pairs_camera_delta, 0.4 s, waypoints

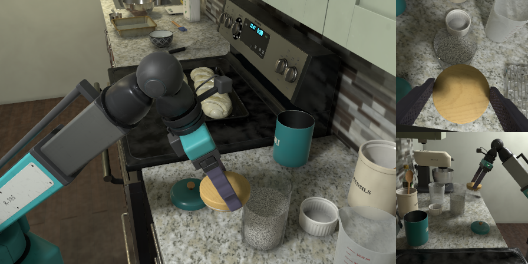R 54 103 734, 42 71 56, 22 52 -83, 98. Camera 685, -1 -84 -54

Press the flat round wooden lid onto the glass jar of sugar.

position x=+72 y=-29 z=+23 rotation rx=-0.2 ry=-5.1 rz=-2.0 grip=-10
